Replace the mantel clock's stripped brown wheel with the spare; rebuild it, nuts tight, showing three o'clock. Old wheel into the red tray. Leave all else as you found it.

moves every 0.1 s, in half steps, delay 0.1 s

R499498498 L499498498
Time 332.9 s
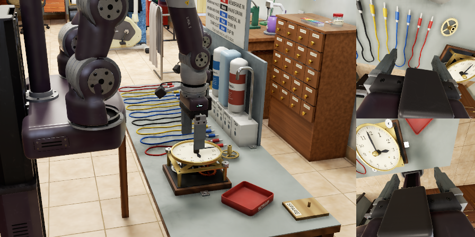C522 R507622525500600500529500404094e481501512 L516632625501600500529500404094e476520608

R504496509500518500500 L491488501
R511490524500548500500 L479470501
R518486536500574500500 L455462508
R520484539500588500500 L428464513
R520482542500596500500 L407470517
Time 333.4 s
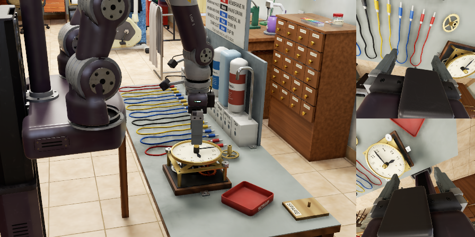C522 R510620531500600500491500400094e481502513 L510627626501600500529500404094e472516607

R520482542502598499500 L398476518
R519484537502592499500 L395482518
R516488528500582500500 L392482517
R508494516500558500500 L392482517
R502496506502526499500 L395482518
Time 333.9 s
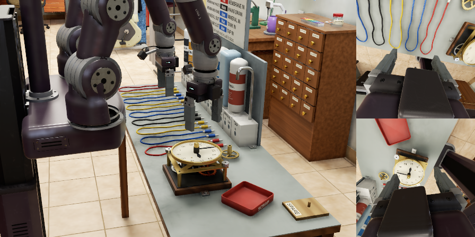C522 R514617540499600500425499434094e482502517 L486622630501600500529500404094e456505609

L395484518
L395484518
L405484516
L422486512
L442490509
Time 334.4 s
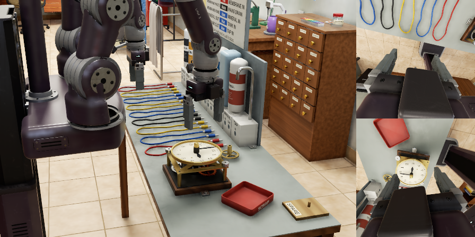C522 R515616541500600500418500443094e482502518 L458618636502600500529500404094e440499610

L461494506
L478496502499502503500
hold
hold
hold
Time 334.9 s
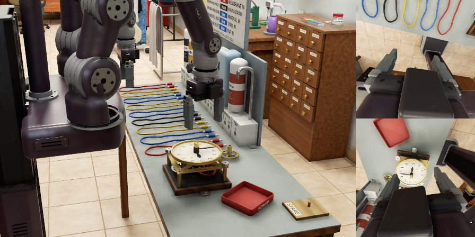C522 R515616541500600500418500443094e482502518 L451617637500600500528500404094e435498609

hold
hold
R498498497 L498496497
hold
R498498497
hold
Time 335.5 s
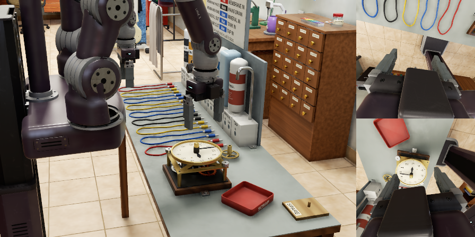C522 R515616541500600500418500443094e482502517 L451616637500600500528500404094e435497609

hold
B500502500
B501511500
B503525500
B505538500
L496504512 B506543500
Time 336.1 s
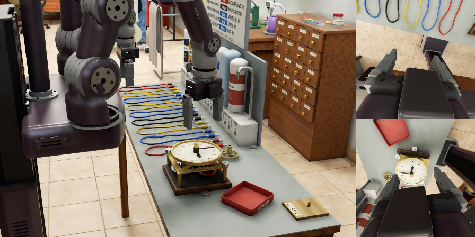C522 R514616543500600501418500443094e481502522 L450616640500600501528501404094e434497614

B505539500
B503525500
hold
hold
hold
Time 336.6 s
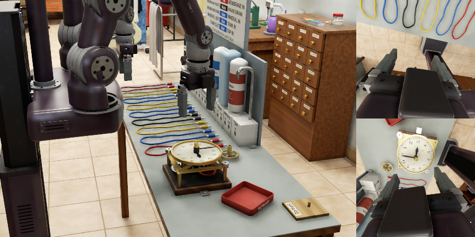C522 R511616562500600499418500443094e479502537 L447617659500600499528499404094e431497629

hold
hold
hold
hold
hold
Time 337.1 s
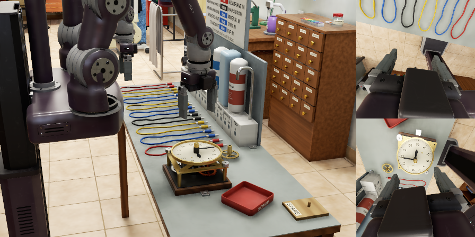C522 R511616560500600500418500443094e478502537 L447616657500600500528500404094e431497629

hold
hold
R499516498500528500483
R499536498500558500466
R499548498500578500500
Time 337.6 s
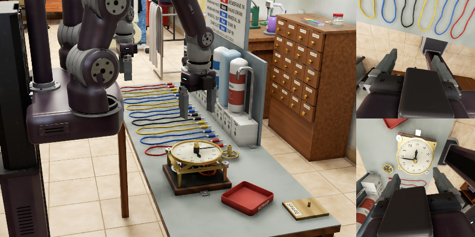C522 R511617560500600500414500448077e479503538 L447616657500600500528500404094e431497629

R499548498500586500482
R498548497499592498500
R498548497499592498483
R498538497501584497500
R499524498502570499500
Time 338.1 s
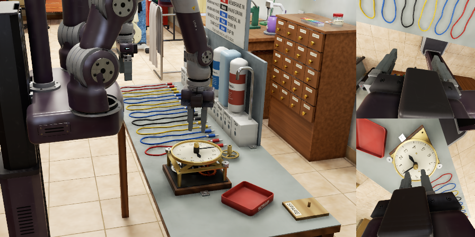C522 R511631560500600500403500524025e486511543 L447616657500600500528500404094e431497629

R499512498500542500500
R499502498500516500500
hold
hold
R499514498
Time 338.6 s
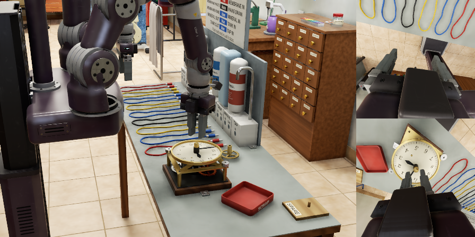C522 R511634560500600500416500555025e488513544 L447616657500600500528500404094e431497629

R499530498501498497500
R498536497
R498530497
R499522498
R499512498
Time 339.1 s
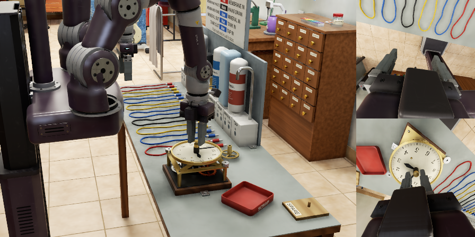C522 R511640560500600500416500554025e491518546 L447616657500600500528500404094e431497629

R498506497
hold
hold
R499498498500500500475
hold
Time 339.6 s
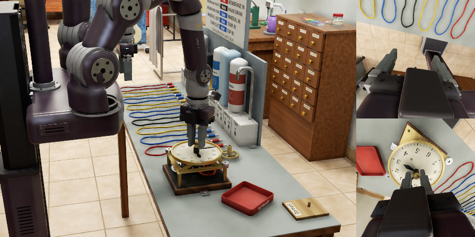C522 R511643560501600500416501554025e492520547 L447616657500600500528500404094e431497629

hold
hold
hold
hold
R501498497500452500500
R501498497500406500500
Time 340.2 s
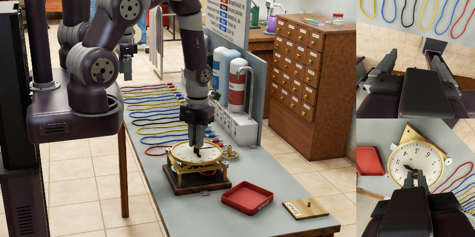C522 R511643560500600500414500551015e492520547 L447616657500600500528500404094e431497629

R499498498500384500500
R499498498500384500500
R499498498500384500500
R497498499500384500500
R496498498500382500500
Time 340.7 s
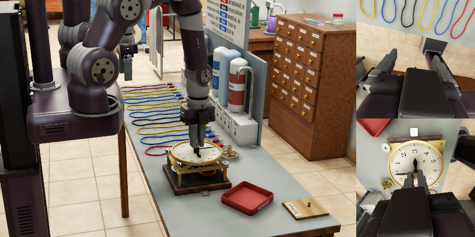C522 R512643560501600500412501453015e492520547 L447616657500600500528500404094e431497629

R496498498500382500500
R495498496500384500500
R495498496498386501500
R495498496498384501500
R494498494498384501500
